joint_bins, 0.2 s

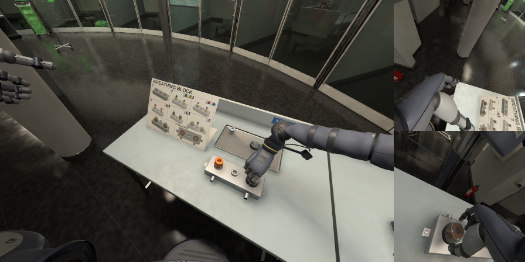R joints 85 45 -113 91 125 -72 -109, 426 -198 90, 0 0 -100, -78 63 0, 39, tips 15 10 124, 15 84 126, 6 43 74, -10 40 66, -21 39 60. L joints 36 112 4 128 95 -92 149, 393 409 509, 71 -27 -65, 6 -90 43, 96, tips 15 12 123, 21 -106 124, 4 -106 125, -13 -107 122, -28 -104 102. Torso joints 769. Base. Camera 129 10 660, 68 8 -73, 12 -99 0

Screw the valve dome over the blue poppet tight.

128 128 128 128 128 128 128 90 128 131 128 128 125 128 128 128 128 128 128 128 128 128 128 128 128 128 128 128 128 128 255 128 128 128 128 128 128 128 128 128 128 128 128 128 128 128 128 128 128 128
